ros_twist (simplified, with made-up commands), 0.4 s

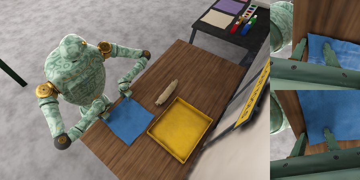R 333 -73 13, 1 1 -100, 100 1 1, 44. L 333 167 13, 1 0 -100, 100 0 1, 43. Base. Camera 849 -243 1106, -39 39 -83, 76 65 -5

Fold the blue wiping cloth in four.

right_twist: {linear: {x: 0.001, y: 0.000, z: 0.000}, angular: {x: -0.01, y: 0.01, z: 0.00}}
right_gripper: {position: 0.006}
left_twist: {linear: {x: -0.001, y: 0.000, z: -0.002}, angular: {x: 0.00, y: 0.01, z: 0.00}}
left_gripper: {position: 0.008}
cmd_vel: {linear: {x: 0.000, y: 0.000}, angular: {z: 0.000}}
